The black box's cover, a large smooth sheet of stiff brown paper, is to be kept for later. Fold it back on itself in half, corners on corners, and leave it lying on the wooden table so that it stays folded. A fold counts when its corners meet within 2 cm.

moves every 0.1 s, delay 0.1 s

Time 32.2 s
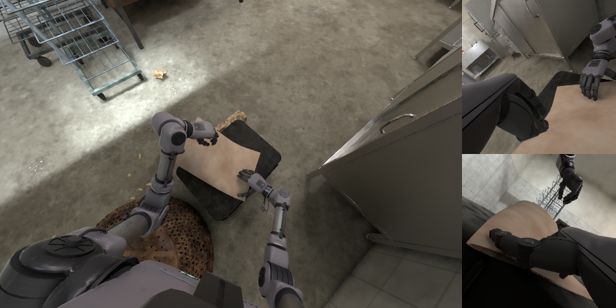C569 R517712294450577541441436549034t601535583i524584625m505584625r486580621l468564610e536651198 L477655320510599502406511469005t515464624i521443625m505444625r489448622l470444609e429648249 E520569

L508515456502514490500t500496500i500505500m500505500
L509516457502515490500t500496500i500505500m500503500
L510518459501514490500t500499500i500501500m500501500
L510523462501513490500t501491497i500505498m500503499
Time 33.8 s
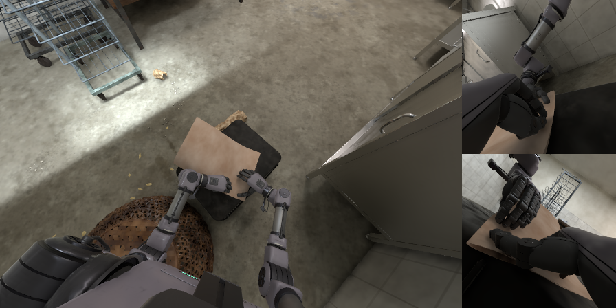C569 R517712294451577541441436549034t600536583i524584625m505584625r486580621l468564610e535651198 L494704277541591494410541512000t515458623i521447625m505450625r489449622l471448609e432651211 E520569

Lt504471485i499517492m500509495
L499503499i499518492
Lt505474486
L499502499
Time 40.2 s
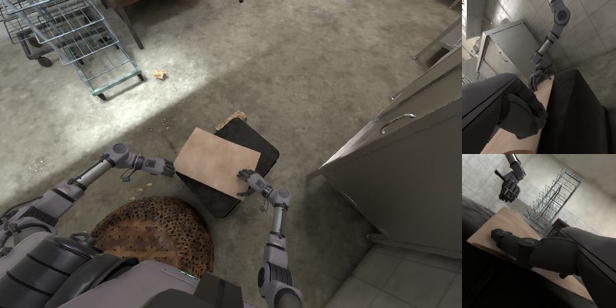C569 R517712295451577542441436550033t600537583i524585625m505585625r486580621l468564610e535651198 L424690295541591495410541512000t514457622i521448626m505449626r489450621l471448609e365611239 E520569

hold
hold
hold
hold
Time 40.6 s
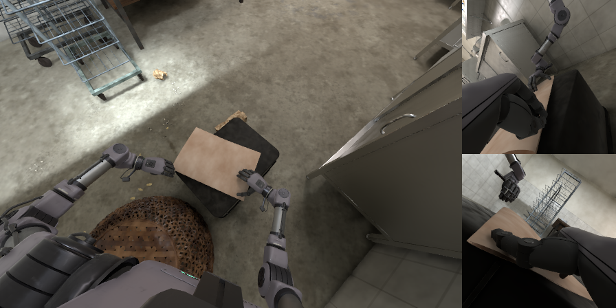C569 R517712295451577542441436550033t600537583i524585625m505585625r486580621l468564610e535651198 L424690295541591495410541512000t514457622i521448626m505449626r489450621l471448609e365611239 E520569

hold
hold
hold
hold
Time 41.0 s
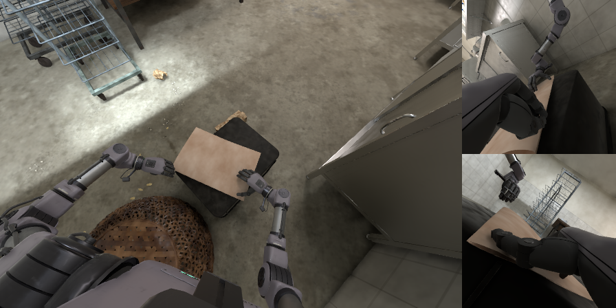C569 R517712295451577542441436550033t600537583i524585625m505585625r486580621l468564610e535651198 L424690295541591495410541512000t514457622i521448626m505449626r489450621l471448609e365611239 E520569

hold
hold
hold
hold
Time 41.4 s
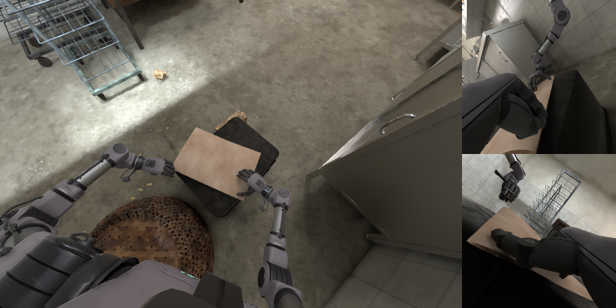C569 R517712295451577542441436550033t600537583i524585625m505585625r486580621l468564610e535651198 L424690295541591495410541512000t514457622i521448626m505449626r489450621l471448609e365611239 E520569

hold
hold
hold
hold
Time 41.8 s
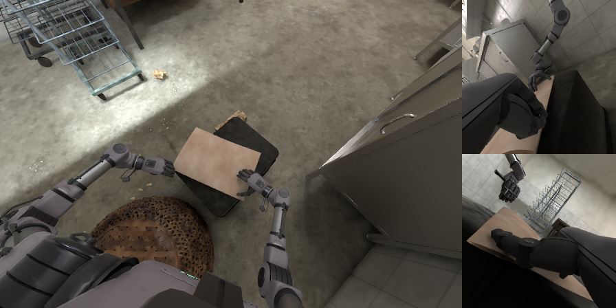C569 R517712295451577542441436550033t600537583i524585625m505585625r486580621l468564610e535651198 L424690295541591495410541512000t514457622i521448626m505449626r489450621l471448609e365611239 E520569

hold
hold
hold
hold
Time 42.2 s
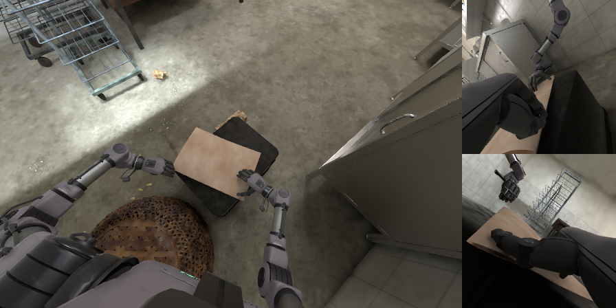C569 R517712295451577542441436550033t600537583i524585625m505585625r486580621l468564610e535651198 L424690295541591495410541512000t514457622i521448626m505449626r489450621l471448609e365611239 E520569

hold
hold
hold
hold
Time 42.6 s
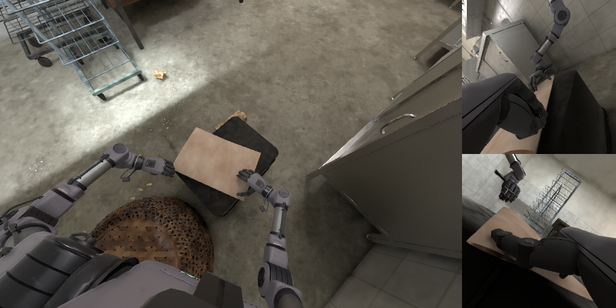C569 R517712295451577542441436550033t600537583i524585625m505585625r486580621l468564610e535651198 L424690295541591495410541512000t514457622i521448626m505449626r489450621l471448609e365611239 E520569

hold
hold
hold
hold
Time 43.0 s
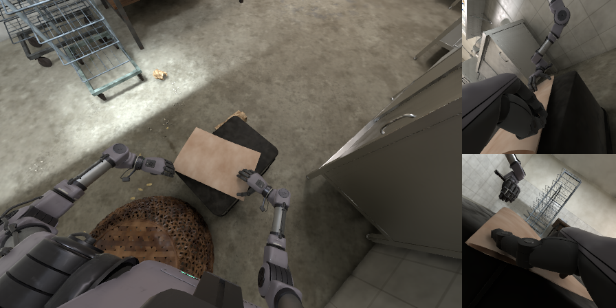C569 R517712295451577542441436550033t600537583i524585625m505585625r486580621l468564610e535651198 L424690295541591495410541512000t514457622i521448626m505449626r489450621l471448609e365611239 E520569

hold
hold
hold
hold
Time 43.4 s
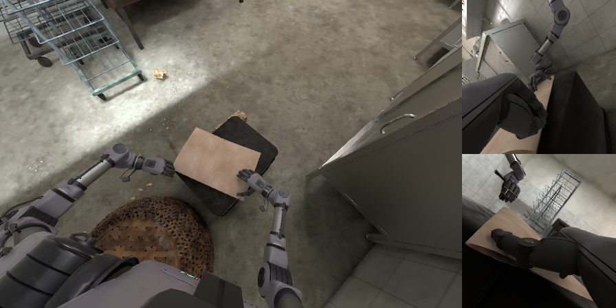C569 R517712295451577542441436549033t600537583i524585625m505585626r486580621l468564610e535651198 L424690295541591495410541512000t514457622i521448626m505449626r489450621l471448609e365611239 E520569

hold
hold
hold
hold
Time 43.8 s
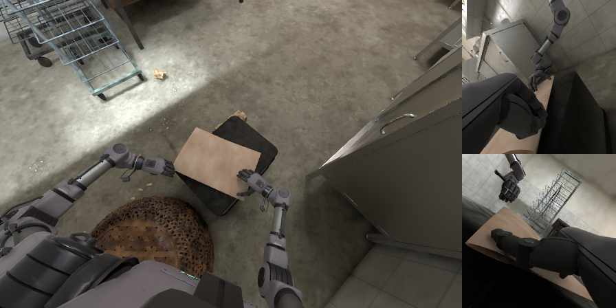C569 R517712295451577542441436549033t600537583i524585625m505585626r486580621l468564610e535651198 L424690295541591495410541512000t514457622i521448626m505449626r489450621l471448609e365611239 E520569

hold
hold
hold
hold
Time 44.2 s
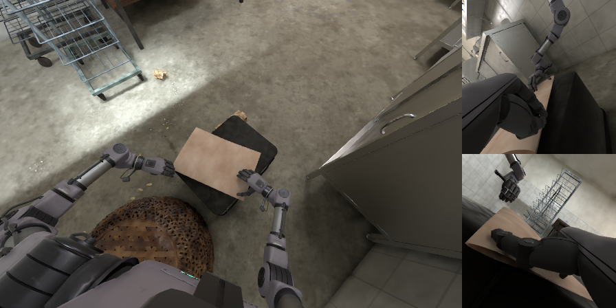C569 R517712295451577542441436549033t600537583i524585625m505585626r486580621l468564610e535651198 L424690295541591495410541512000t514457622i521448626m505449626r489450621l471448609e365611239 E520569

hold
hold
hold
hold
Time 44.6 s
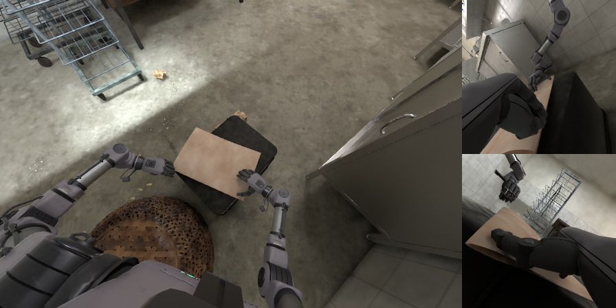C569 R517712295451577542441436549033t600537583i524585625m505585626r486580621l468564610e535651198 L424690295541591495410541512000t514457622i521448626m505449626r489450621l471448609e365611239 E520569

hold
R500507495 L490499509499494503500
R501502495 L481497519499487506500
R500496496 L476496524499484508500
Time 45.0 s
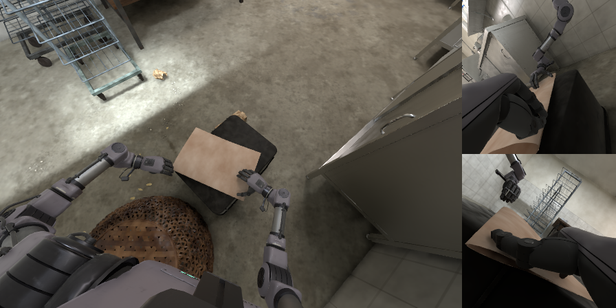C569 R517712294452578541441437550034t599536584i524585625m505585626r486580621l468564610e535651198 L421689298538592496408538506000t514457622i521448626m505449626r489450621l471448609e364610240 E520569

R500490496 L478496523498484508500
R503482497 L481498523498484507500
R507477497 L486500526499485507500
R508475497 L495506530499485507500
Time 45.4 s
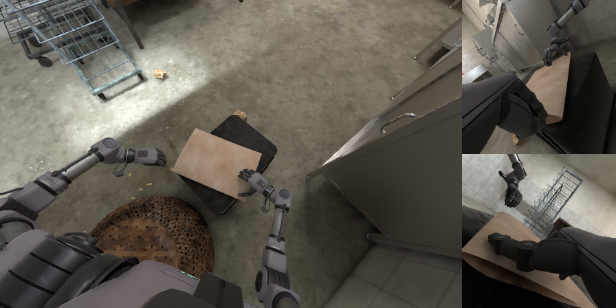C569 R518706293452578540440438550034t599531587i524581625m505580625r487577621l469561610e533651196 L411688309528596502405528483000t514457622i521448626m505449626r489450621l471448609e361601244 E520569

R507477498 L505511532499485507500
R505486499 L513515534499484508500
R503495499 L516516535499484508500
L517516536499484508500
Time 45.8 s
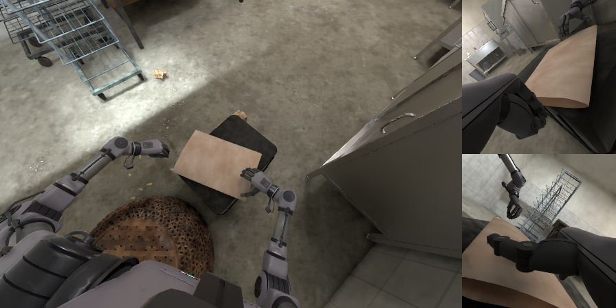C569 R520698292452578540440438550035t599530587i524581625m505580625r487577621l469561610e532651192 L413693323517599504410517461000t514457622i521448626m505449626r489450621l471448609e366612243 E520569

L516515535499485507500
L511510522500491505500
L504504508
R498501500 L499501500
